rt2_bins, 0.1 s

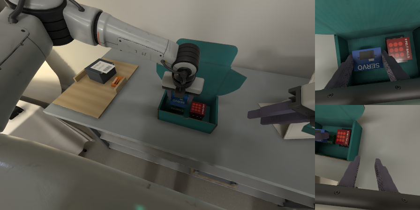R 429 -226 161, 31 30 -90, 2 -95 -31, 39. L 506 32 77, 34 0 -94, -2 -100 0, 69. Base. Head 17 52. Camera 142 22 484, 59 18 -79, 29 -96 0

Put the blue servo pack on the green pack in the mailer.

0 128 128 128 128 128 128 178 128 128 120 128 128 128 137 128 128 128 128 128
